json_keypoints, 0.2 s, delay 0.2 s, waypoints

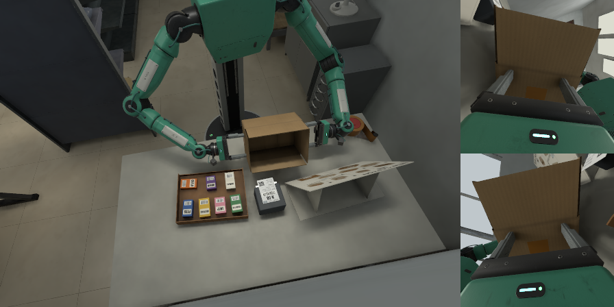R 496 -132 144, 25 97 3, 47 -9 -88, 100. L 555 154 144, -13 -99 3, -47 9 88, 100. Base. Camera 1055 -326 1066, -50 11 -86, 33 94 -7
{"right": {"points": [466.0, -248.4, 140.5, 467.9, -126.7, 197.0, 523.8, -137.8, 91.2]}, "left": {"points": [571.2, 272.8, 140.1, 527.1, 159.6, 197.0, 582.9, 148.3, 91.5]}, "base": [0.0, 0.0, 0.000]}

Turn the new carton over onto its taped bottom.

{"right": {"points": [482.6, -247.8, 151.1, 451.5, -120.4, 179.6, 546.7, -137.8, 108.6]}, "left": {"points": [582.6, 266.2, 150.8, 508.0, 158.5, 179.7, 603.1, 140.5, 108.9]}, "base": [-0.1, 0.1, 0.001]}
